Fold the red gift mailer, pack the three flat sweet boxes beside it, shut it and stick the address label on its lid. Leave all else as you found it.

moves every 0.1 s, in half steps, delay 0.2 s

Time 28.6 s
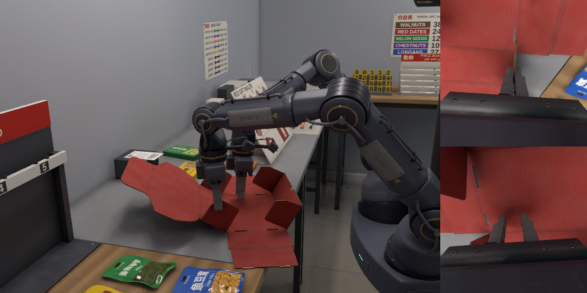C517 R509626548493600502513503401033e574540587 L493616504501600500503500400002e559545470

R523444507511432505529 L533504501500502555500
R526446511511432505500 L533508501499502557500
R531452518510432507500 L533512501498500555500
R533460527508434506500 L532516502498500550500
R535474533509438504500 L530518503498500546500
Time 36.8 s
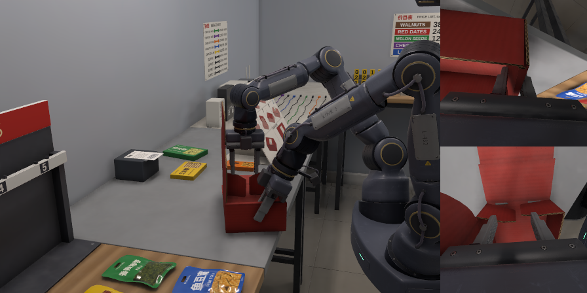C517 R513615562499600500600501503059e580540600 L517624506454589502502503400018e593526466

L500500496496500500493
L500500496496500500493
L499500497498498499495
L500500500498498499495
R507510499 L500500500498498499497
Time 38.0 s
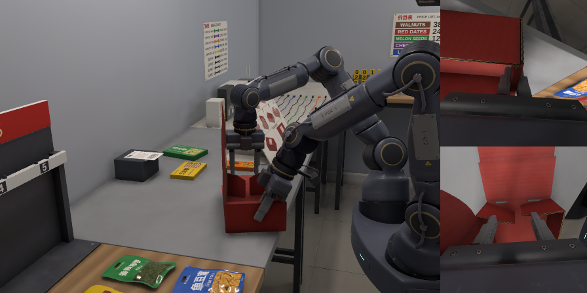C517 R513615561498600500600502503060e580540600 L517624505454589499502500400009e593526466

L496548498
L496538498
L496530498
L496526498
hold
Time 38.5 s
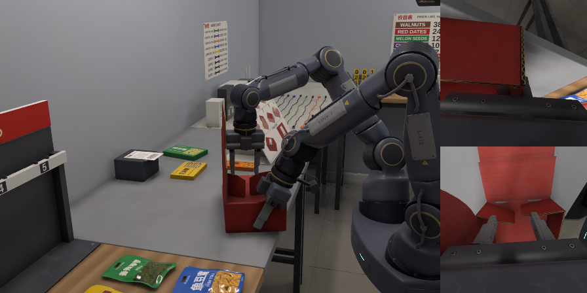C517 R513615561498600500600502503060e580540600 L516630505455589499502500400010e590527469

hold
R509476518498510495500 L494514499500500504490
R509448540496524494460 L494508499
R505446572493546492460 L494506499
R504470591492564489460
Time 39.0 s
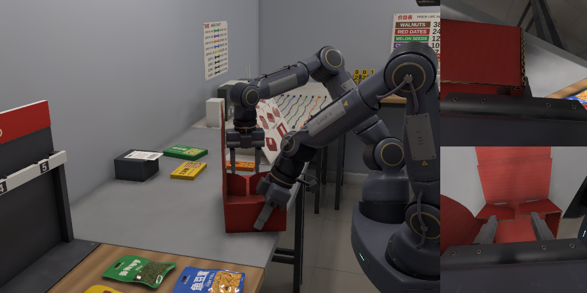C517 R514612564500600500600500499060e580539600 L517630505456590499502500400010e590527469

R504492606490576488500 L494506499500498504500
R503506604491576491500
R502520601491576491460 L496506498
R501532598491576491466e506512534
R503542590491574491500 L496506498505498504500
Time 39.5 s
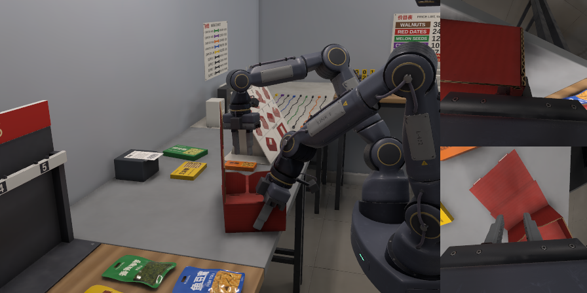C517 R514608588505599490582490443027e587538606 L516630505456590499502500400009e590527469

R503552586490576488500 L495504496509498504500
R504568560490574488500 L495504496511498505500
R504580533491570491500 L495504496511498505500
R507572508495558493500 L496504498509500504500
R506554496495544496500
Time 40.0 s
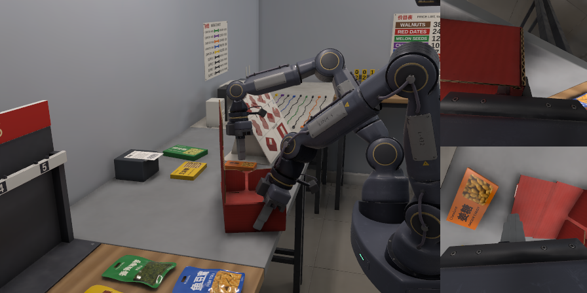C517 R514621608504597477528477407000e587542614 L516630505456590504502505400009e590527468

R503524490498522499500
hold
hold
hold
R504502493500500500500
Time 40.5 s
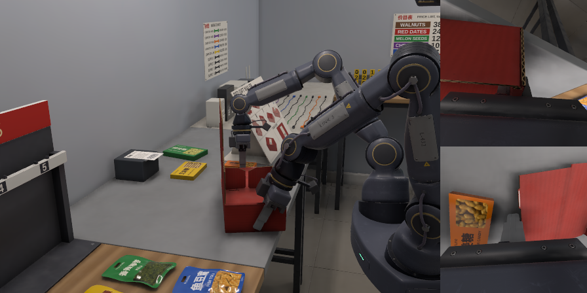C517 R515631608500597474502474403000e586543615 L516630505456590506502508400009e590527466

R506500487500502500500 L496504498500498504500
R504472478 L496504498496498505500
R502440468 L496504498491498505500
R501418447496500500500 L496506498488498505500
R502412432492500498500 L496504500491498505500
R500414418 L496504498496500505500
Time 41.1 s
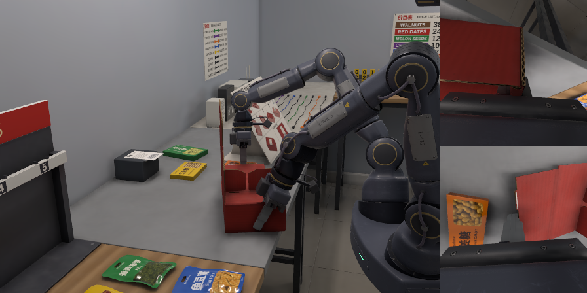C517 R515626605500597475501475403000e588541613 L516630505456590502502503400009e590527468

R499420411502498501535 L496504498
R500426418507500508500
R501440434512504517540
R500466440509506522540
R499490433507506526540
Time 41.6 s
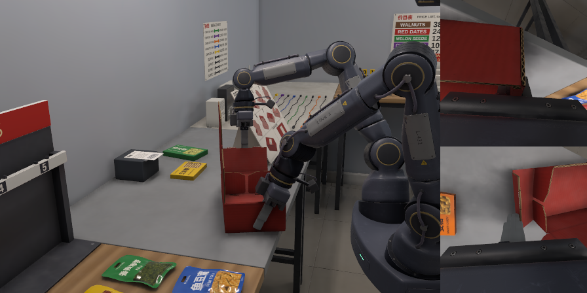C517 R515605586498597474501474403000e593535607 L516630505456590499502499400009e590527470

R501514438502506523540
R502528450500504522540
R502544459497504521531
R501554461493504519508
R501552465493504519500
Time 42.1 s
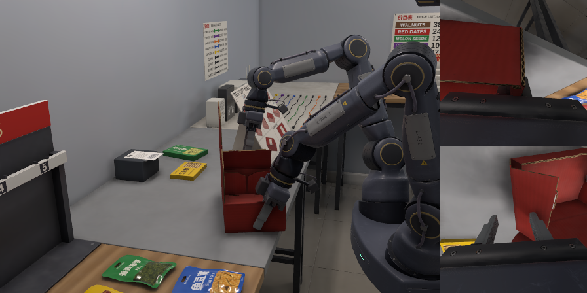C517 R515604571478595479501479402063e602531603 L516630505456590499502499400009e590527470

R502544470499504520472
R502538474506504519500
R502540477514504518460
R502540487521502512500
R502536496526500506483
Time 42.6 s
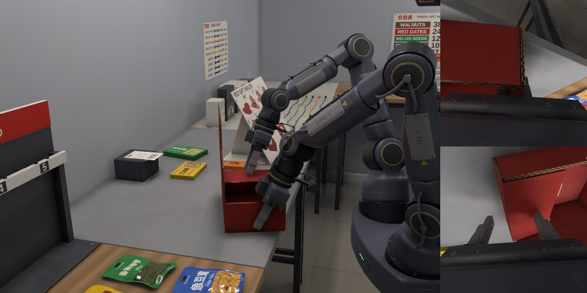C517 R515616562461589479501477403065e604530602 L516630505457590499501499400009e589527470

R501536503528500502500
R502538501524500501490
R500524509515500501490
R502510510505500498490
R500500513499500497490
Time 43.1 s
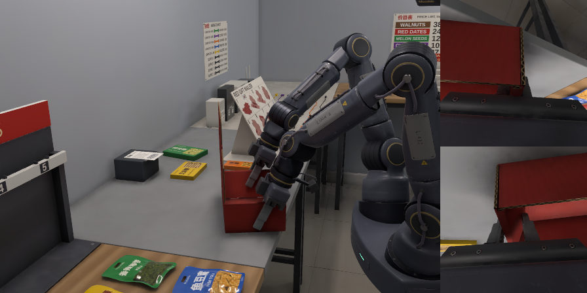C517 R515624562454589498501498400026e599529595 L516630505457590499502499400009e589527470

R500496513501500498490
R500496509503500499490
R499496506505500498491
R500498504503500499492
R499498502503500499494
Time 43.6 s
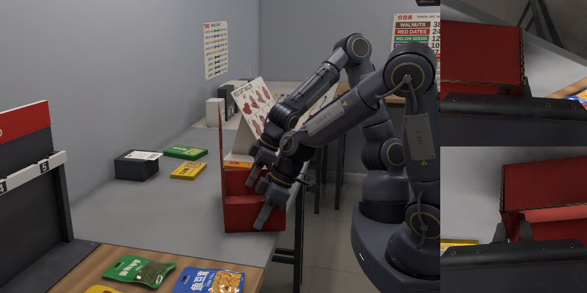C517 R515624564454589498501498400015e600529596 L516630505457590499502499400009e590527469

R501498498502500501495
R501498498500500500495
R501498498500500500497 L496504498499498506508
R501502498
R501504498
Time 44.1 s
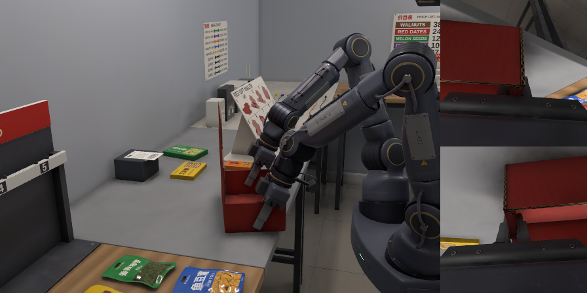C517 R515624564454589499501500400009e599529596 L516630505457590499502499400009e590527470

R503508499
R503512499
R503518499
R500526500
R500538500500500500508
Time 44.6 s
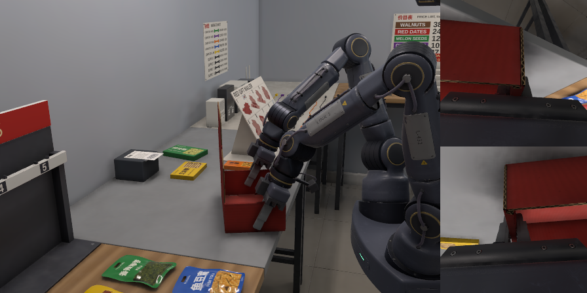C517 R515624564455589500501500400009e599529596 L516630505457590499502499400009e589527470

R500548500
R498538499
R498532499
R498526499
hold
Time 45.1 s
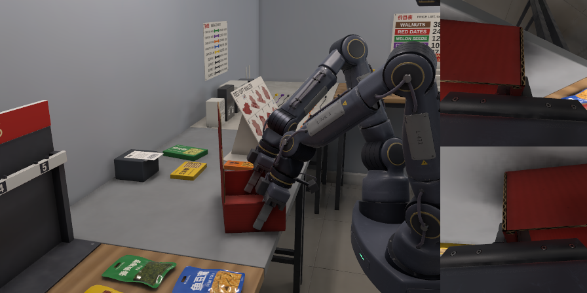C517 R515630564455589500501500400010e596530594 L516630505456590499502499400009e589527470

hold
hold
R497508501 L498498499
R498496499499502502521 L498494499
R498492499 L498492499
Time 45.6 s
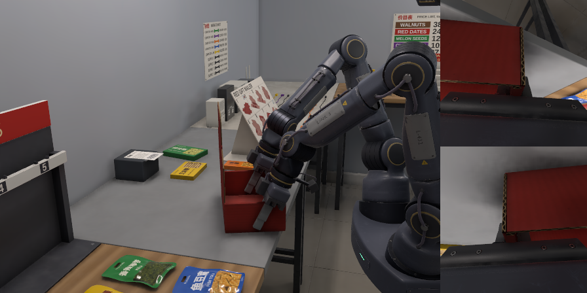C517 R515630564455590500501500400009e595530594 L516630505456590499502499400009e589527470

L498494499498500504500
hold
hold
hold
R504492500
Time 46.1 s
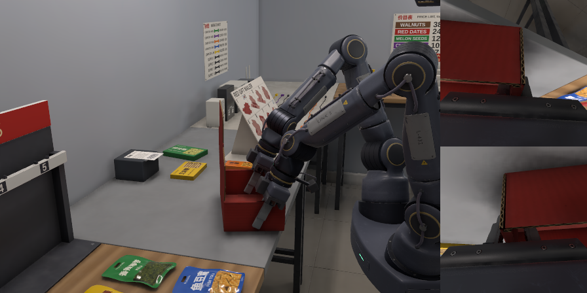C517 R514629564455589500501500400030e596530594 L516629505455589498502499400009e590527470

R517450502
R532406502 L500498500
R537386511 L491492500
R532396525499500497540 L472488502500502500500
R504436555498510486540 L435488506500506500500
R478480581496520471540 L400492509500510500500
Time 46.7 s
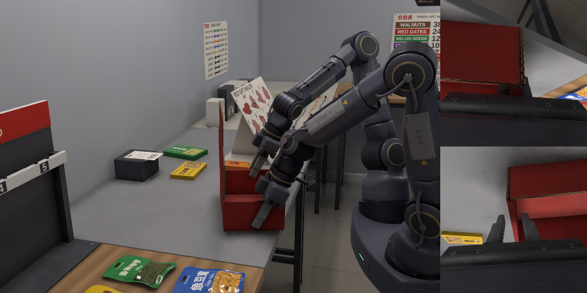C517 R519614565454589500501500400030e608528599 L515629505455589498502499400009e590527470

R461504594494524462540 L378498512502510501500
R461506597494524462540 L381502511502510501500
R463506598493526463540 L417506506501508503500
R465504594495526464530 L454508502501504503521
R471504577497520470500 L486504502
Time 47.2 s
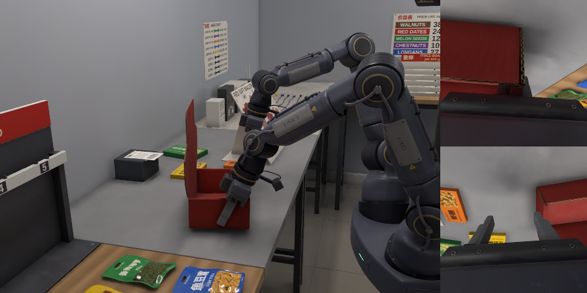C517 R514606584477597501485498401077e602530600 L491628507456590501495498400009e574534474

R482502551497514479500 L500492500
R491500527 L517444497
L527394491499500502530
R503498499 L527368468
L516380441
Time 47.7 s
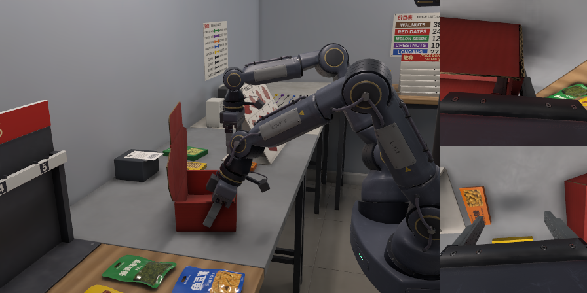C517 R508607602500600499470500405107e585537601 L485625508455589502493499400025e572535473

L496408409
L478428385
L468448373
L468454375
L476464399
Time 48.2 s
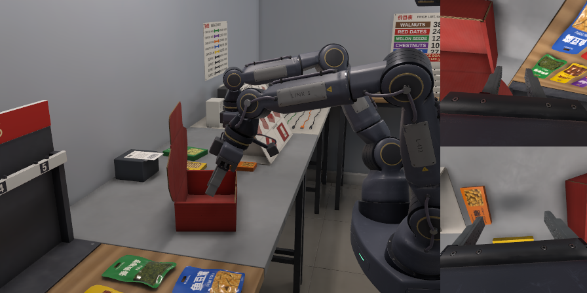C517 R508607602500600500470500405107e585537601 L487598490455589502493498400040e585530461

L483474429
L493486465
hold
hold
hold
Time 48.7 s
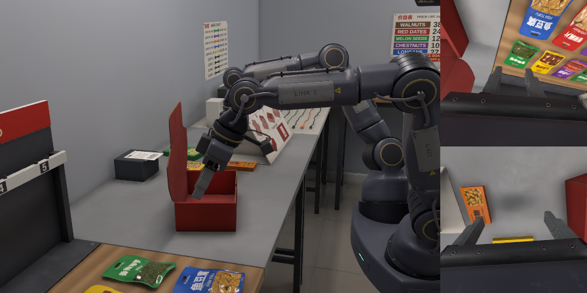C517 R508607601500600500470500405107e585537601 L481590468455589502493499400040e585531455

hold
L501500498
R502498501
L503500499
hold
R502500501
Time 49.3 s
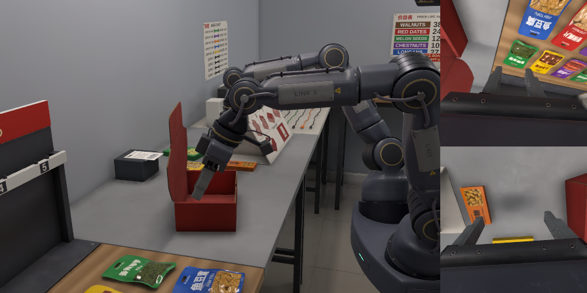C517 R508607601500600500470500405107e585537601 L481590468455589502493498400040e585531455

hold
R502498501
R502492501 L503492499
R503482499e497488505 L503482499e497486501
R503470499e496472505 L502470501e496470503
R502460501e496460503 L502460501e496458503
R502452501e496458498 L502452501e497458501
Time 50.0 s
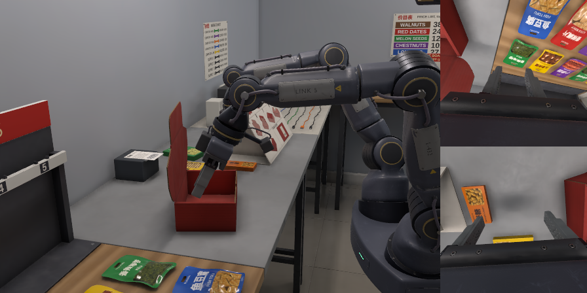C517 R508605602500600500470500405107e586536601 L481588468455589502493498400040e585530455

R502444501e498458499 L502444501e497458501
R503448499e498458499 L503448499e497458501
R503454499e496458500 L503452499e497458501
R503458499e496460500 L501456498e497458501
R502458501e496458500 L500458500e497458501
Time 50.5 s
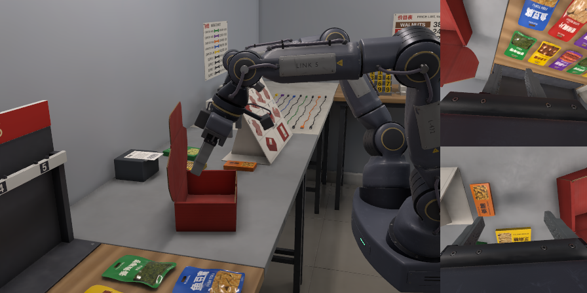C517 R508593602500600500470500405107e586525601 L481575468455589502493498400040e585519455

R502458501e496458500 L502458501e497458501
R502456501e496458500 L504456502e497456501
R503452499e496458498 L503452499e497456501
R503456499e496460498 L503456499e497458501
R503456499e496460500 L503456499e497458501
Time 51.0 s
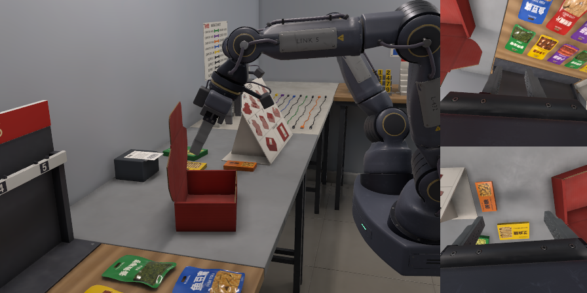C517 R508582602500600500470500405107e586514601 L481564468455589502493498400040e585508455

R503458499e496460500 L502458501e497458501
R502458501e496460500 L502458501e497458501
R502456501e496458500 L502456501e497458501
R503456499e496458500 L503454499e497458501
R503458499e496460500 L503456499e497458501
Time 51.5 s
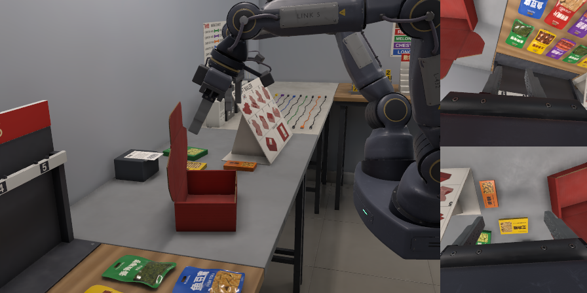C517 R507571602500600500470500405107e586503601 L481553468455589502493498400040e585497455

R503458499e496460500 L503458499e497458501
R502464501e496460500 L502464501e496458500
R502474501e496466500 L502474501e496464500
R502486501e496480500 L503486499e496478500
hold
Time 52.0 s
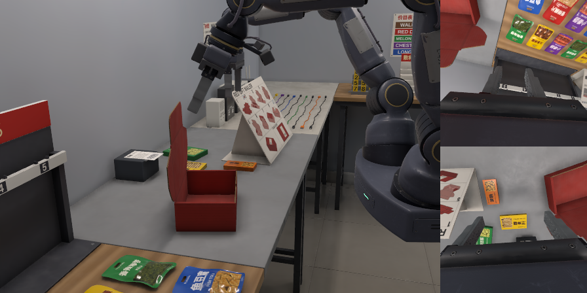C517 R508561602500600500470500405107e586492601 L481543468455589502493498400040e585486455

R503498499
hold
hold
hold
B504498498
B513494493
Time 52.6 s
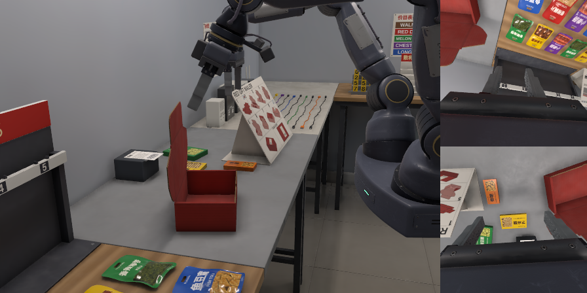C517 R508560602500600500470500405107e585489601 L481543468455589502493498400040e585484455

B525488486
B536482479
B545477473
B553473469
B557470467
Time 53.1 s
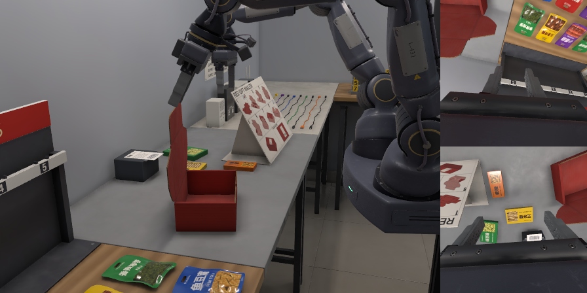C517 R501560613500600500465500406107e580489608 L468543481455589504488499401040e574484462

B559469465
B557470466
B556472467
B549475471
B541479476
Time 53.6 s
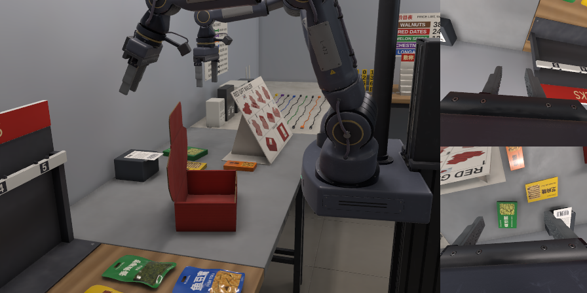C517 R485560648500600500454500411107e563489632 L436542520456589509477498403040e540484487

B532484481
B519491489
hold
hold
hold
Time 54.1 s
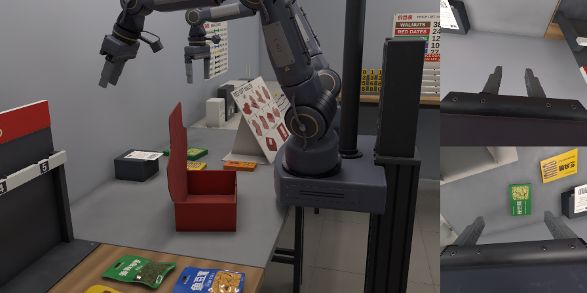C517 R478560668500600500448500414107e554489649 L421543544456589512470498405040e520483506

hold
hold
hold
hold
R501506498 L503498499499502497500
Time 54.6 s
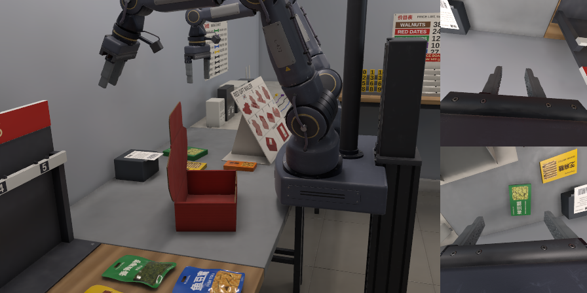C517 R478560668500600500449500414107e554489649 L421543543456589512470498405040e520484507

R488550501 L503498499493518488500
R474598503 L502500501485534475500
R466626501 L500500500480542468500
R466630501 L500500500478544467500
R468626502 L504500497478544467500
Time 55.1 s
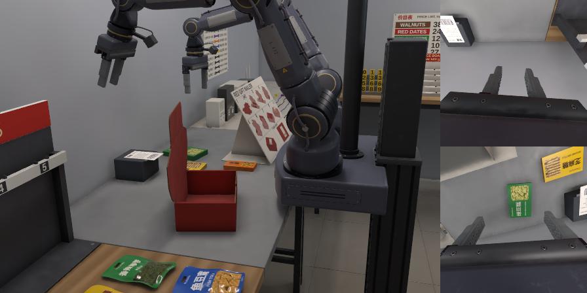C517 R474573668500600500448500414107e549492650 L421542543469594512455497411040e515485508

R470626503 L505498498480542468500
R468628502 L503500499484534474500
R470622503 L503500499489524481500
R476596499 L504498500494512490500
R485566499
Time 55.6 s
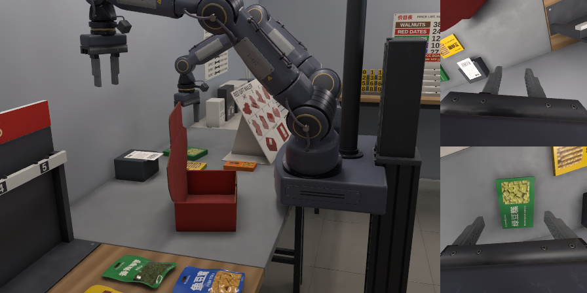C517 R465607668500600500448500414107e533506654 L421543543497600502427499432040e498496518

R492534498
R498510499
hold
hold
R502530501500502500500
R502562501500504500500
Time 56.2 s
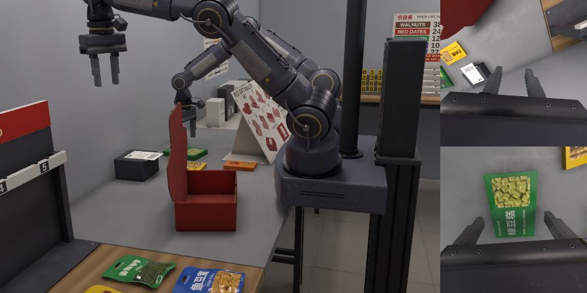C517 R462619668500600500448500414107e525515655 L421542543500600500425500434040e495499521

R502570501
R502556501500502500497
R502532501
hold
hold
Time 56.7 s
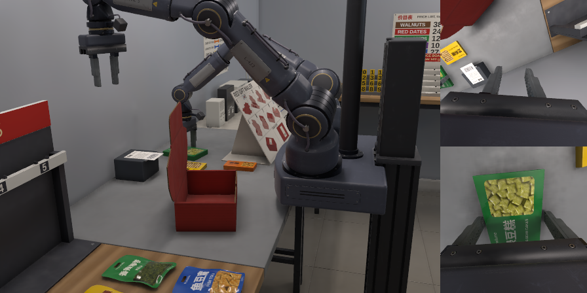C517 R462631669500600500447500415107e521522656 L421543544500600500425500434040e495499521

R503498499500500500497
R503498499
R503498499500500500497
hold
R503490499500500500497
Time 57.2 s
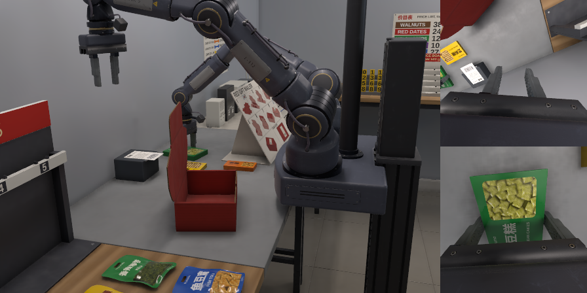C517 R462633669500600500447500415101e521523656 L421542543500600500425500434040e495499521

R501458498
R501428498
R501436498
hold
hold
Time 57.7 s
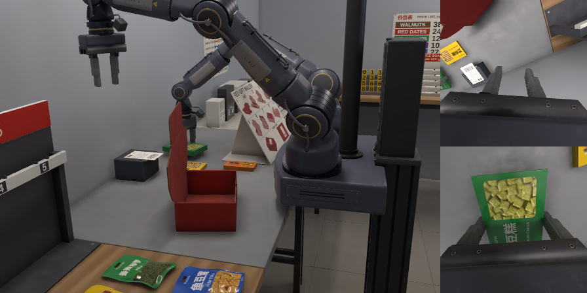C517 R462625669500600500447500415098e523519655 L421543544500600500425500434040e495499521

hold
R498474454502470501500
R495450406502440501500
R492436376499424502500
R497442378500424500500
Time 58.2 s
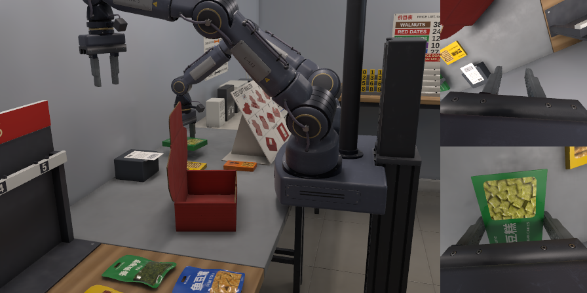C517 R462621666501600500452500412098e524516654 L421543544500600500425500434040e495499521

R513448382500424500500
R534456385500426500500e521464479
R563468393498424499500
R589482405498424499500
R601492416500426500500
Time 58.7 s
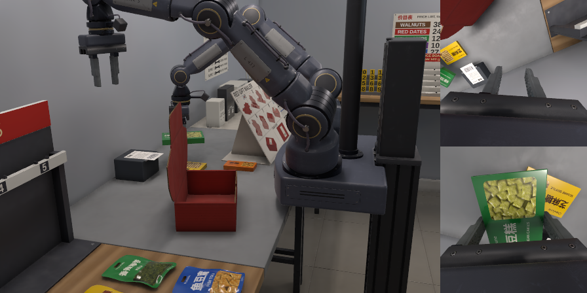C517 R464608636500600500518501402098e528505645 L421543543500600500425500434040e495499521

R601496416500426500500
R587498404500424500500
R563498390499424497500
R533498378499426497500
R510500371500428500500
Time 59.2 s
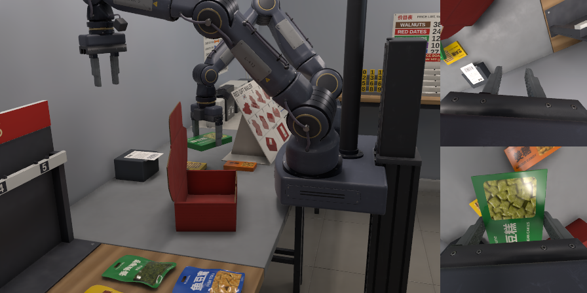C517 R487606612499600500576501435098e538495642 L421542543500600500425500434040e495499521

R497498369500436500500
R492498367500448500500
R490498370498470499500
R490498370
R492498367
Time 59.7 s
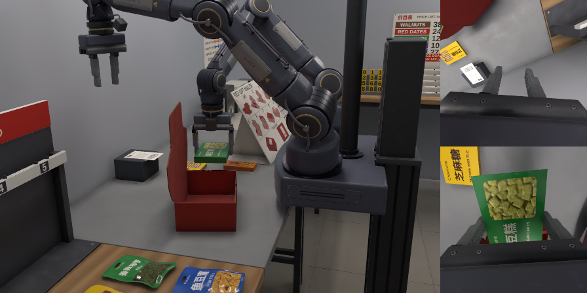C517 R490606580500600501599500489098e528499628 L421543543500600500425500434040e495499521

R492502371
R492526380499500502500
R493554396
R494588435e465570431
R495608469e465574454
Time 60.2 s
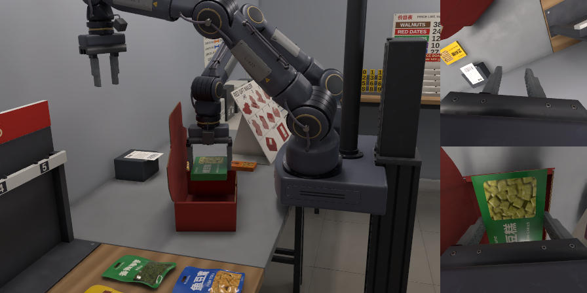C517 R487608546501600500600499493098e519508605 L421543543500600500425500434040e495499521

R499598493e471562473
R500570500499500502508 L504498502
R500536504
hold
hold
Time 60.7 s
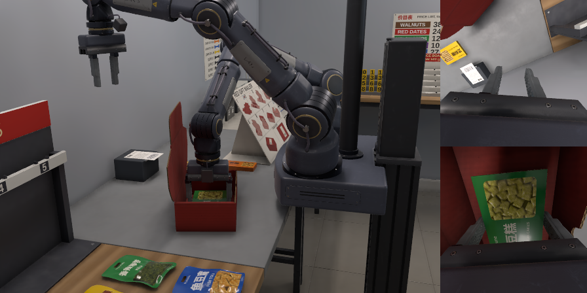C517 R486630537500600500600500494098e512523592 L421543543500600500425500434040e495499521

hold
hold
hold
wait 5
R503440504
R503384508500500500487
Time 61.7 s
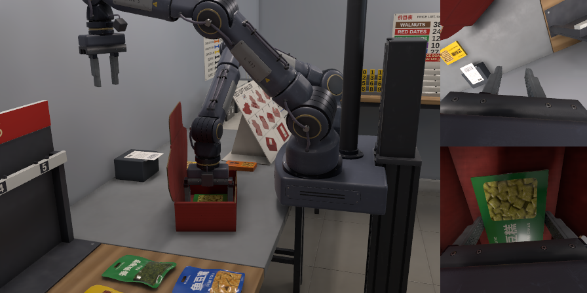C517 R486632537500600500600500494106e512524592 L421543543500600500425500434040e495499521

R504358529500502500500
R508382562500504500500
R511420601500508500500
R512462630501510498500
R514490645501512498500
